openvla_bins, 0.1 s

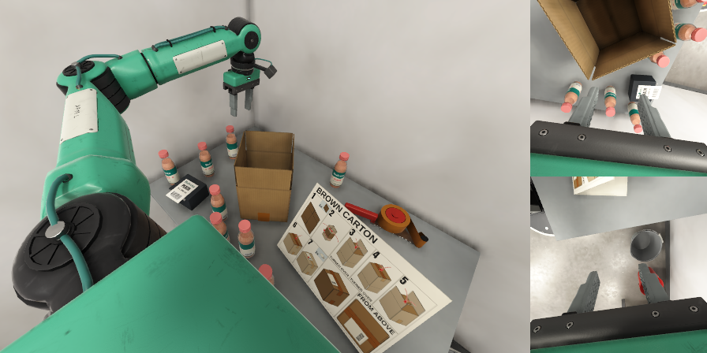R 484 260 334, 0 69 73, 70 -52 49, 55. L -78 -220 730, -11 70 70, -63 50 -60, 55. Base. Head 44 46. Camera 801, 0 -70 -72

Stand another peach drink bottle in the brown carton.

128 128 128 128 128 128 127 110 123 141 145 112 136 127 128 128 128 128 128
